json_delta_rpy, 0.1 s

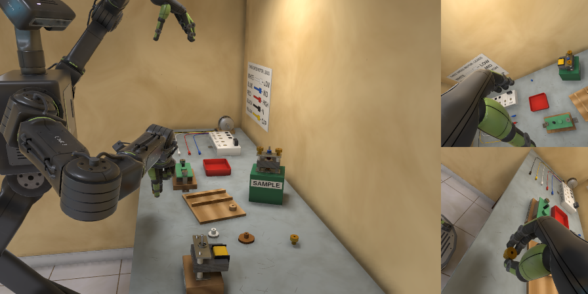R 330 -133 86, 0 3 -100, 15 99 3, 14, tips 15 33 124, 24 64 125, 7 60 125, -10 42 59, -22 41 53. L 424 57 515, 0 0 -100, -99 -14 0, 96, tips 15 12 123, 21 -106 124, 4 -106 125, -13 -107 122, -28 -104 102. Base. Camera 234 -1060 530, 28 91 -32, 96 -29 2

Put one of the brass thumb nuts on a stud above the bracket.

{"right": {"position": {"x": 3.4, "y": -23.0, "z": 7.5}, "rotation": {"roll": 0.0, "pitch": 0.0, "yaw": -4.6}, "grip": 0.00, "thumb": {"thumb_x": 0.0, "thumb_y": 1.0, "thumb_z": 0.0}, "ring": {"ring_x": -1.0, "ring_y": 0.9, "ring_z": -1.9}, "little": {"little_x": -0.2, "little_y": 1.0, "little_z": -0.9}}, "left": {"position": {"x": -0.3, "y": -0.7, "z": 0.1}}}
